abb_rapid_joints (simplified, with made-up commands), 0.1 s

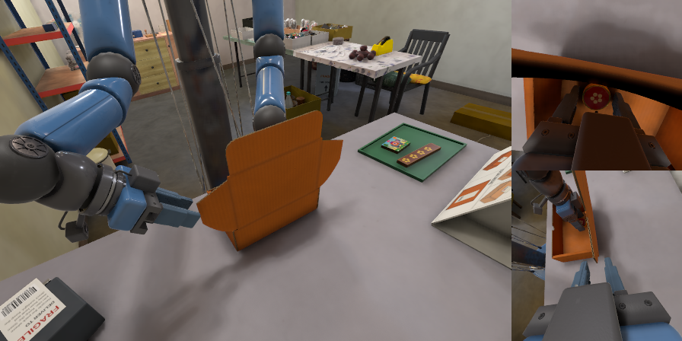R joints 23 30 65 41 -111 -104, 568 -274 191, -2 67 -74, 100 1 -1, 30. L joints -33 18 64 -6 -74 34, 504 -34 24, 17 0 -99, 0 -100 0, 63. Torso joints 792. Base. Camera 891 -288 495, -71 34 -61, 49 87 -9
T_ROB_R: MoveAbsJ [22.9,30.2,65.5,40.7,-110.6,-103.7], v10, fine, tool0;
T_ROB_R: g_MoveTo 30.0;
T_ROB_L: MoveAbsJ [-32.9,18.4,63.8,-5.5,-74.1,34.2], v10, fine, tool0;
T_ROB_L: g_MoveTo 63.0;
Set_torso [792.3];
Set_base [0.0,0.0,0.0];

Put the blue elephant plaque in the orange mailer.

T_ROB_R: MoveAbsJ [22.9,30.2,65.6,40.7,-110.6,-103.7], v10, fine, tool0;
T_ROB_L: MoveAbsJ [-32.8,17.2,71.1,-5.4,-80.1,33.6], v300, fine, tool0;
Set_base [-0.2,0.1,0.0];
